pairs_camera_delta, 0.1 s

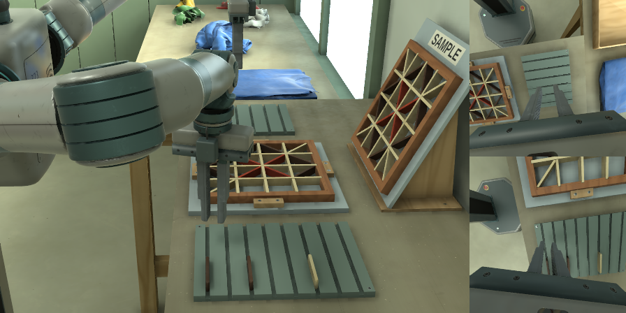R -37 100 1047, 0 90 44, 97 11 -21, 18. L 7 -246 1546, 0 90 43, -4 -43 90, 30. Camera 602, 0 -90 -43

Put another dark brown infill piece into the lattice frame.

R: position x=-4 y=+28 z=-50 rotation rx=-0.5 ry=-8.1 rz=-3.9 | L: position x=+0 y=+0 z=+0 rotation rx=+0.1 ry=+0.0 rz=+0.0
